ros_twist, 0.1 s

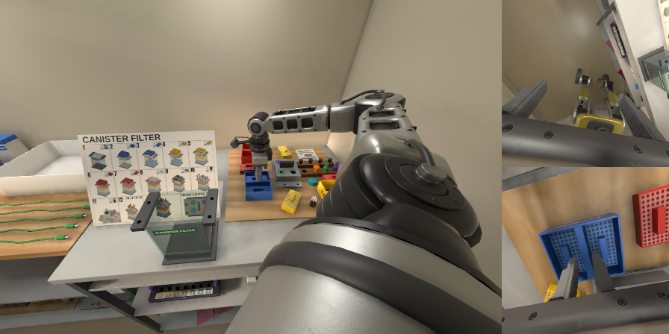R 354 -481 85, 0 0 -100, 63 -77 0, 22. L 361 179 417, 0 0 -100, 0 -100 0, 110. Base. Head -54 38. Camera 91 -70 505, 46 -64 -61, -81 -59 0

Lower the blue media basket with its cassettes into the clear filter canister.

right_twist: {linear: {x: -0.002, y: 0.000, z: -0.032}, angular: {x: 0.00, y: 0.00, z: 0.00}}
right_gripper: {position: 0.022}
left_twist: {linear: {x: 0.000, y: 0.000, z: 0.000}, angular: {x: 0.00, y: 0.00, z: 0.00}}
left_gripper: {position: 0.110}
cmd_vel: {linear: {x: 0.000, y: 0.000}, angular: {z: 0.00}}
head: {pan: 0.00, tilt: 0.00}
